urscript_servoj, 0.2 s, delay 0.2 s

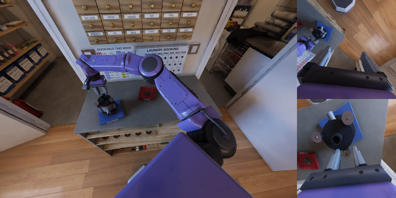R joints 108 10 60 52 91 97 -140, 640 -104 160, 0 0 -100, 57 82 0, 38. L joints 152 -1 14 48 43 -133 60, 540 171 484, 0 0 -100, 0 100 0, 94. Torso joints 780. Base. Head -40 50. Camera 109 -49 631, 49 -41 -77, -64 -77 0
servoj([1.8764, 0.1752, 1.0407, 0.9064, 1.5888, 1.6870, -2.4441]) # right
rq_move(152) # right
servoj([2.6580, -0.0242, 0.2442, 0.8334, 0.7555, -2.3142, 1.0538]) # left
rq_move(0) # left
set_torso([0.780])
set_base([0.000, 0.000, 0.0000])
set_head([-0.6967, 0.8802])

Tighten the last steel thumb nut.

servoj([1.8888, 0.1616, 1.0071, 0.8955, 1.6281, 1.6808, -1.5777]) # right
rq_move(255) # right
set_base([0.000, 0.000, 0.0001])
set_head([-0.6954, 0.8799])
